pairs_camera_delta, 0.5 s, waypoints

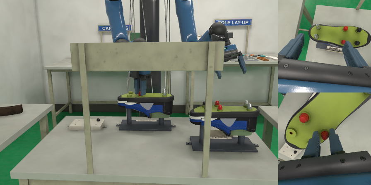R 6 -2 1307, 1 97 26, 77 15 -62, 25. L 394 -85 1142, 15 90 -41, -97 21 11, 94. Base. Camera 1304, -2 -97 -26

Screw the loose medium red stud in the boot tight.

R: position x=+0 y=+0 z=+0 rotation rx=-1.0 ry=-61.3 rz=-16.4 | L: position x=+0 y=+0 z=+0 | base forward=+0 left=+0 turn_left=+0.0
